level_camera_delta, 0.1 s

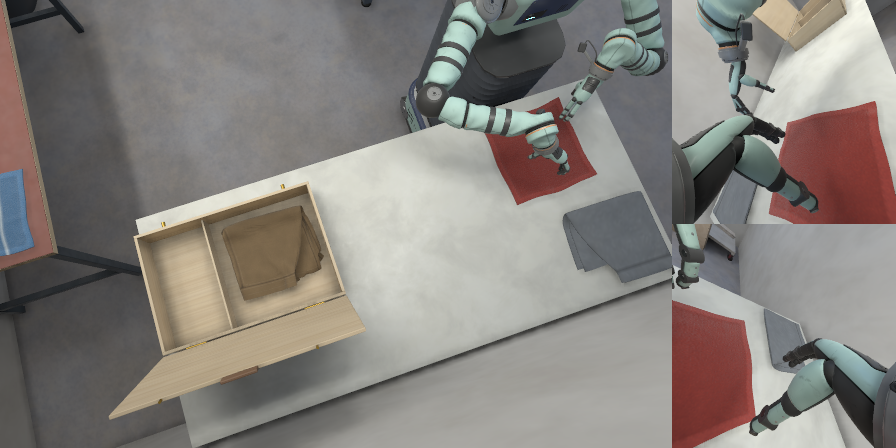R 639 1257 449, 1 100 -2, 90 -2 -44, 81, tips 13 -8 104, 18 86 105, 4 87 105. L 727 1256 637, -1 100 -4, 46 4 89, 81, tips 12 8 104, 18 -86 105, 4 -87 106. Base. Camera 2243, 1 98 20, 100 -1 0

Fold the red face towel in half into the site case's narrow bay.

R520517495500485501500t500498499i500502499m500502500 L497516510502515500500t500502499i500498499m500498499 B500500500
